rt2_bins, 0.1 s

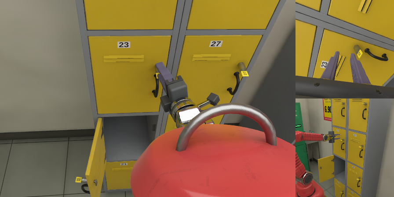R 554 107 770, 96 20 -19, -15 -22 -96, 32. Camera -52 247 1410, 61 -11 -78, -9 -99 7

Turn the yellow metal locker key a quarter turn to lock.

0 125 127 119 136 123 124 190
